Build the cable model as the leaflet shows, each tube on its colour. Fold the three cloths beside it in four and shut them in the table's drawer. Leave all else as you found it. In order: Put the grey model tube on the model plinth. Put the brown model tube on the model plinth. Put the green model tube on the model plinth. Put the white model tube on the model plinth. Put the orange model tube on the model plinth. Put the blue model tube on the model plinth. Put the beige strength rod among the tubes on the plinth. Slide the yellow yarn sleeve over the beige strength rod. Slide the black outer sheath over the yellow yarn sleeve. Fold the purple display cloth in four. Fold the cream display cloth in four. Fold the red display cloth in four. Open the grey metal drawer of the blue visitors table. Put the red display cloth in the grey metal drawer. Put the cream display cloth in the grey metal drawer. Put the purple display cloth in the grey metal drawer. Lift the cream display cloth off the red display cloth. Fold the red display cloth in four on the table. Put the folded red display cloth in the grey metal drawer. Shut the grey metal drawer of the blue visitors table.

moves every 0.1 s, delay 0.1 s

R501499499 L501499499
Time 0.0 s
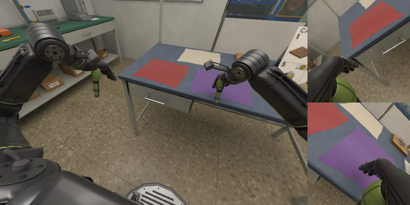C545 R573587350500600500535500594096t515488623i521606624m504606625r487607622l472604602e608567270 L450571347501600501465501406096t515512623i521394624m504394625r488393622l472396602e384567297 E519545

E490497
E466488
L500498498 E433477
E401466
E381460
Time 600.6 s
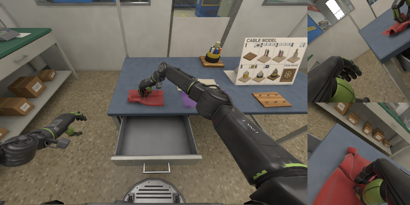C548 R487625377496600500402496519000t516545621i521560625m504560624r487556622l472558609e550571311 L415617320509594534499534406051t514486624i521421626m504420625r487420621l473418610e368531240 E500548

R501492499i500487496r500499500
R501489499
R501488499
R501486499l500499500
R502485499t501514494m500495498
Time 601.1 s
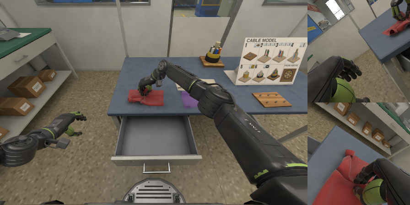C548 R487621377496600500402496519000t516545621i521559626m504560624r487555622l472557609e552569312 L415617320509594534499534406051t514486624i521421626m504420625r487420621l473418610e368531240 E500548

R501485499
R501486498
R500487499
R501489499r500499500
R501493499i499487495
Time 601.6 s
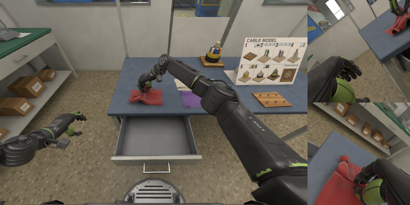C548 R487614377496600500402496519000t516545622i522560626m504559624r487555622l472557609e553566312 L415617320509594534499534406051t514486624i521421626m504420625r487420621l473418610e368531240 E500548

hold
hold
hold
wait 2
R501497498
R501495498
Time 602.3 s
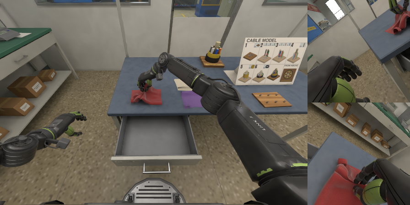C548 R487613377496600500402496519000t516545622i521560626m504559624r487554622l472557609e553566312 L415617320509594534499534406051t514486624i521421626m504420625r487420621l473418610e368531240 E500548

R501492499
R501490499
R501487499501499501500
R501485499
R501484498
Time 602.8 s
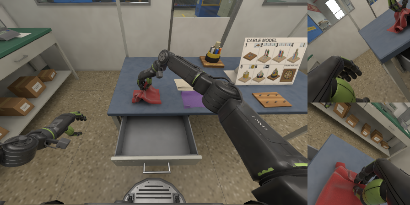C548 R487609377495600501402495518000t516545622i521560626m504559624r487554622l472557609e555564312 L415617320509594534499534406051t514486624i521421626m504420625r487420621l473418610e368531240 E500548

R501485498
R501485498500499500500
R501484498
R501484498
R501485498500499501500
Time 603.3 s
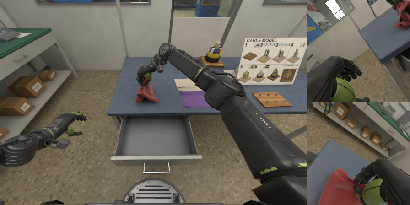C548 R488601377495600501402495517000t516545622i521560626m504559624r487554622l472557609e555560313 L415617320509594534499534406051t514486624i521421626m504420625r487420621l473418610e368531240 E500548

R501485498e500489501
R501485498e500489501
R501485497500499500500
R501485497
R501485498500499501500
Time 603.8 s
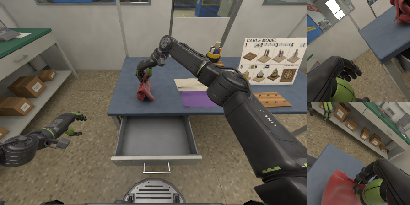C548 R487594376494600501401494515000t517545622i521560626m504559624r487554622l472557609e556556313 L415617320509594534499534406051t514486625i521421626m504420625r487420621l473418610e368531240 E500548

R501485498500499501500
R501486498
R501487497
R501490497500499500500
R502492498
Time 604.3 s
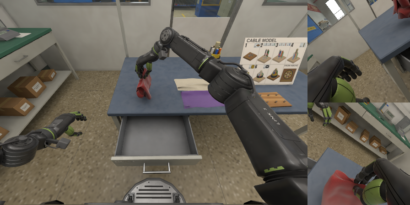C548 R487587375494600501401493514000t517545622i521560626m504559624r487554622l472557609e556553313 L415617320509594534499534406051t514486624i521421626m504420625r487420621l473418610e368531240 E500548

R501494499
R501494499
hold
hold
hold
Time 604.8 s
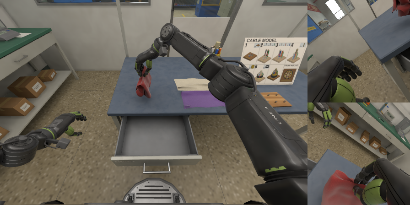C548 R488585375494600501401493513000t517545622i521560626m504559624r487554622l472557609e555552313 L415617320509594534499534406051t514486624i521421626m504420625r487420621l473418610e368531240 E500548

hold
hold
hold
hold
hold
R501499496
